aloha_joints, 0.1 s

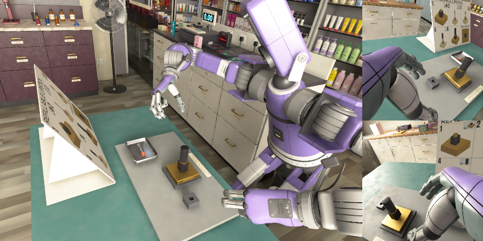R joints 129 75 -82 125 101 -45 57, 472 -126 171, -11 69 -72, 99 16 0, 70, tips 15 4 124, 24 89 125, 6 89 125, -10 40 66. L joints 138 85 -98 106 134 -56 6, 464 247 144, -24 -67 -70, -94 34 0, 69, tips 15 -5 124, 24 -89 125, 7 -89 125, -10 -40 66. Torso joints 324. Base. Camera 802 490 566, -44 -73 -52, -88 47 8
[2.404, 1.481, -1.708, 1.856, 2.347, -0.980, 0.113, 0.72, 0.015, -0.005, 0.124, 0.024, -0.089, 0.125, 0.007, -0.089, 0.125, -0.010, -0.040, 0.066, 2.258, 1.314, -1.434, 2.181, 1.755, -0.787, 0.988, 0.73, 0.015, 0.004, 0.124, 0.024, 0.089, 0.125, 0.006, 0.089, 0.125, -0.010, 0.040, 0.066, 0.324, 0.000, 0.000, 0.000]

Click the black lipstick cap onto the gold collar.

[2.404, 1.480, -1.708, 1.854, 2.347, -0.981, 0.112, 0.72, 0.015, -0.005, 0.124, 0.024, -0.089, 0.125, 0.006, -0.089, 0.125, -0.010, -0.040, 0.066, 2.240, 1.386, -1.414, 2.139, 1.905, -0.813, 0.800, 0.73, 0.015, 0.005, 0.124, 0.024, 0.089, 0.125, 0.006, 0.090, 0.125, -0.010, 0.040, 0.066, 0.324, 0.000, 0.000, 0.000]
